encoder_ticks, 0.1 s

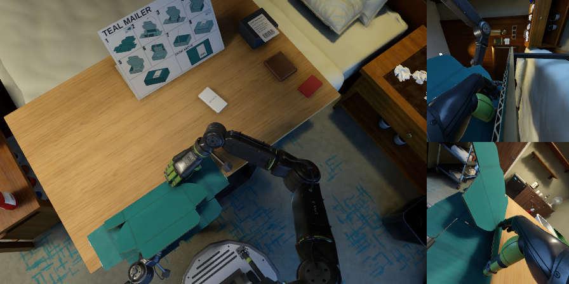R joints 54 37 -53 82 99 -72 -60, 498 -122 43, 0 15 -99, 1 99 15, 96, tips 15 -11 123, 21 105 125, 4 104 125, -13 105 122, -28 103 103. L joints 27 42 -66 110 -28 2 20, 426 -12 18, 76 -46 -47, 24 86 -45, 19, tips 12 -30 123, 21 -64 125, 4 -64 126, -12 -65 122, -28 -67 109. Torso joints 359. Base. Camera 264 -67 1125, 25 -18 -95, -58 -81 1
2657,2473,1448,2979,3173,1224,1368,96,15,-11,123,21,105,125,4,104,125,-13,105,122,-28,103,103,2361,2524,1292,3300,1727,2066,2273,19,12,-30,123,21,-64,125,4,-64,126,-12,-65,122,-28,-67,109,359,0,0,2048

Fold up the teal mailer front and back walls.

2657,2472,1444,2979,3169,1225,1371,96,15,-11,124,23,101,126,4,105,125,-13,105,122,-29,104,102,2352,2522,1293,3290,1729,2071,2275,34,29,-15,126,21,-64,125,4,-64,126,-12,-65,122,-28,-67,109,359,0,0,2048
